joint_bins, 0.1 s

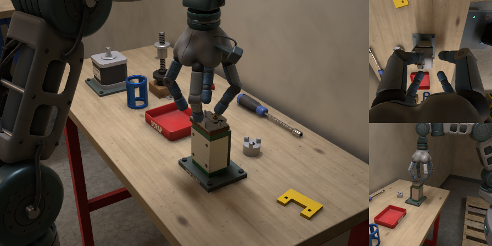R joints 44 -63 21 78 -1 81 -116, 574 24 991, 0 0 -100, -72 70 0, 52, tips 0 -33 158, 39 0 158, 0 39 158, -37 0 158. Torso joints 519. Camera 147 -634 1396, 44 75 -50, 86 -51 -1

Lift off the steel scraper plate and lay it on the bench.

128 128 128 129 128 127 128 52 128 126 127 125 128 127 128 125 127 131 128 127 128
